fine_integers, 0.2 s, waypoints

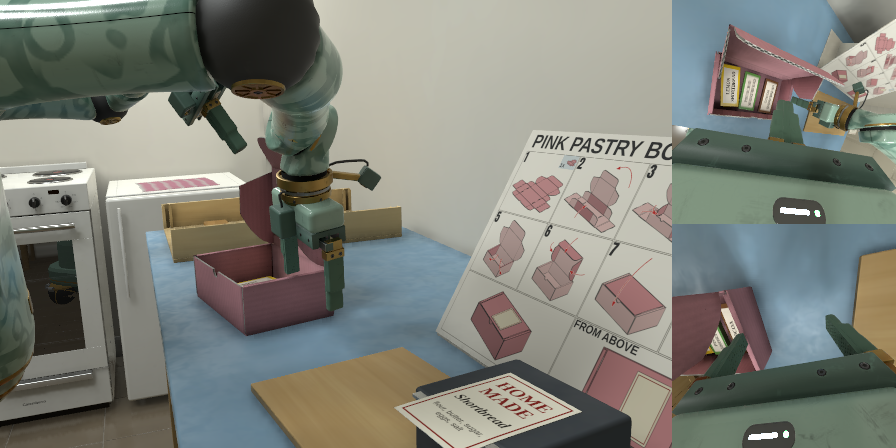R 480 -169 81, 11 17 -98, 0 -99 -17, 110. L 464 29 255, 41 -41 -82, 0 -90 45, 0. Base. Camera 122 -868 317, 49 85 -20, 86 -50 -4
48007,-16937,8124,-29666,111,-1598,10958,46428,2892,25498,26293,1367,5554,0,0,0,0

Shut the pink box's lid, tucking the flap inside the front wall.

48046,-16987,8110,-29673,109,-1596,11000,48016,1770,28089,25885,1390,4864,0,-4,-4,-1
